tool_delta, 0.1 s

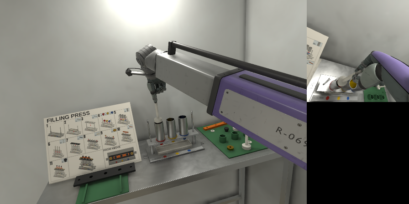R -20 219 747, 0 100 0, 18 0 98, 0, tips 16 41 122, 17 62 122, 7 32 70, -8 29 64, -17 31 56. Base. Camera 1366, -4 29 96, 99 14 0

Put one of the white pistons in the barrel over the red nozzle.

R500500507500500500500t503517493i502483495m500500500r500500499l501500501 B500500500
